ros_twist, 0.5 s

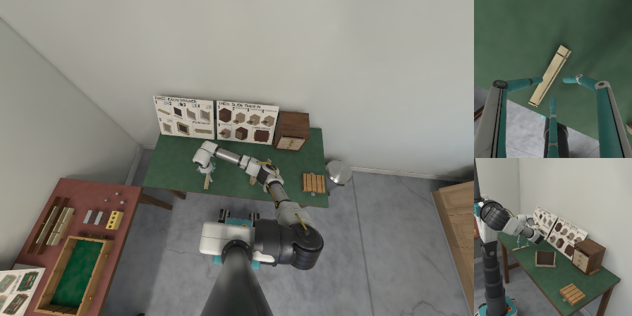R 378 235 43, 0 1 -100, 0 -100 -1, 51, tips 0 -32 199, 27 16 200, -27 16 199. Base. Camera 36 0 1181, 40 5 -92, 12 -99 0

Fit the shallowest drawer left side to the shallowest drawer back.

twist: {linear: {x: 0.000, y: 0.003, z: -0.001}, angular: {x: 0.00, y: 0.00, z: 0.00}}
gripper: {position: 0.051}
thumb: {thumb_x: 0.000, thumb_y: 0.000, thumb_z: 0.000}
index: {index_x: 0.000, index_y: 0.000, index_z: 0.000}
middle: {middle_x: 0.000, middle_y: 0.000, middle_z: 0.000}
cmd_vel: {linear: {x: 0.000, y: 0.006}, angular: {z: 0.000}}
